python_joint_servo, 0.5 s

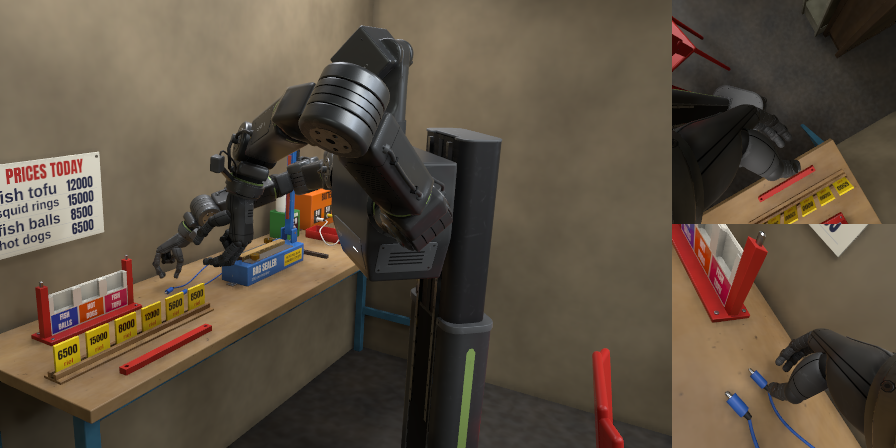R joints 3 79 -20 97 53 -42 43, 479 -491 50, 2 5 -100, 95 -31 0, 24, tips 13 21 105, 20 58 105, 5 57 105, -8 34 56, -18 33 50. L joints 139 39 -118 134 103 -69 -128, 412 104 302, 71 -34 -61, 45 -45 77, 26, tips 12 -20 105, 20 -59 105, 5 -58 105, -9 -34 56, -18 -33 50. Torso joints 682. Base. Camera 463 1132 627, -26 -93 -26, -97 25 4
right.servo_j([0.046, 1.373, -0.357, 1.700, 0.925, -0.738, 0.756])
right.gripper.move(0.024)
right.move_thumb(0.013, 0.021, 0.105)
right.move_index(0.020, 0.058, 0.105)
right.move_middle(0.005, 0.057, 0.105)
right.move_ring(-0.008, 0.034, 0.056)
right.move_little(-0.018, 0.033, 0.050)
left.servo_j([2.424, 0.673, -2.061, 2.333, 1.803, -1.201, -2.228])
left.gripper.move(0.026)
left.move_thumb(0.012, -0.020, 0.105)
left.move_index(0.020, -0.059, 0.105)
left.move_middle(0.005, -0.058, 0.105)
left.move_ring(-0.009, -0.034, 0.056)
left.move_little(-0.018, -0.033, 0.050)
torso.move(0.682)
base.move(0.000, 0.000, 0.000)

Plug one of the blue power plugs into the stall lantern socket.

right.servo_j([0.044, 1.276, -0.384, 1.660, 0.819, -0.711, 0.774])
right.gripper.move(0.019)
right.move_thumb(0.013, 0.023, 0.104)
right.move_index(0.020, 0.055, 0.105)
right.move_middle(0.005, 0.056, 0.106)
right.move_ring(-0.009, 0.034, 0.055)
right.move_little(-0.018, 0.033, 0.051)
left.move_thumb(0.013, -0.019, 0.105)
left.move_index(0.020, -0.058, 0.105)
left.move_little(-0.017, -0.033, 0.049)
